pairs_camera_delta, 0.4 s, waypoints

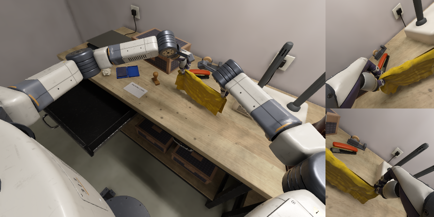R 269 -66 658, 7 56 83, 68 -63 37, 0, tips 14 39 125, 24 49 125, 6 50 126, -10 43 56, -22 42 51. L 108 -188 751, 6 56 83, -68 63 -38, 0, tips 16 -38 125, 24 -50 125, 7 -49 126, -10 -43 56, -22 -42 51. Base. Camera 1510, 3 -64 -77

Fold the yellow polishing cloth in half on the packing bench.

R: position x=-6 y=+7 z=-1 thumb thumb_x=+2 thumb_y=+16 thumb_z=-5 index index_x=-2 index_y=-6 index_z=-2 middle middle_x=-1 middle_y=-6 middle_z=-3 ring ring_x=+0 ring_y=+0 ring_z=+0 little little_x=+0 little_y=+0 little_z=+0 | L: position x=-6 y=+7 z=-1 thumb thumb_x=+0 thumb_y=-12 thumb_z=-4 index index_x=-2 index_y=+5 index_z=-2 middle middle_x=-1 middle_y=+7 middle_z=-3 ring ring_x=+0 ring_y=+0 ring_z=+0 little little_x=+0 little_y=+0 little_z=+0
